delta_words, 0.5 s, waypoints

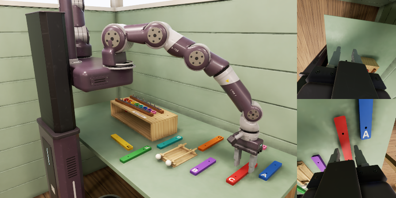R 368 502 750, 0 100 0, 64 0 -76, 47. L -463 281 1428, 0 100 0, 80 0 59, 37. Base. Camera 1298, 0 30 95, 100 0 0

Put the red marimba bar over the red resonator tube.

R left 3 down 18 near 1 tipaway 0 L right 0 B500500500
